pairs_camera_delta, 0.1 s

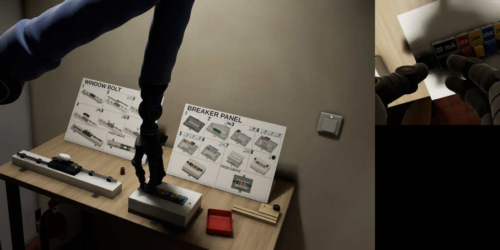R -142 192 1346, -9 91 40, 70 34 -62, 22, tips 0 -23 177, 15 21 179, -15 22 178. Base. Camera 829, 9 -91 -40

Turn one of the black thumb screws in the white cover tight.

position x=+3 y=-2 z=+6 rotation rx=+2.6 ry=-21.8 rz=-9.7 grip=-1 thumb thumb_x=+0 thumb_y=+0 thumb_z=+0 index index_x=+0 index_y=+0 index_z=+0 middle middle_x=+0 middle_y=+0 middle_z=+0 | base forward=+0 left=+0 turn_left=+0.0
